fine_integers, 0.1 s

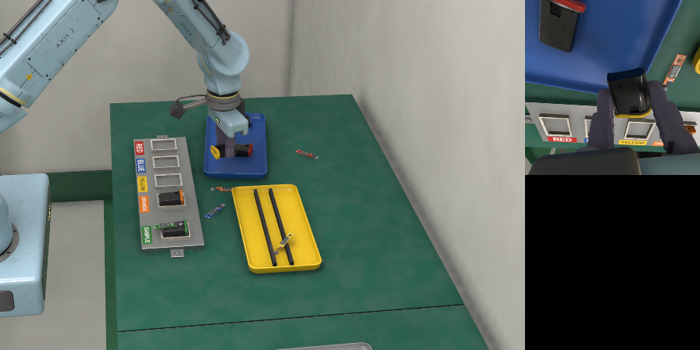R 523 288 63, 0 0 -100, 30 -95 0, 31. Camera 320 -1234 960, 16 83 -53, 99 -16 4
52349,28763,6315,31004,4818,53,3115

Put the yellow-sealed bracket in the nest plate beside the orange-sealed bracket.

50773,27789,6826,29402,10995,67,2643
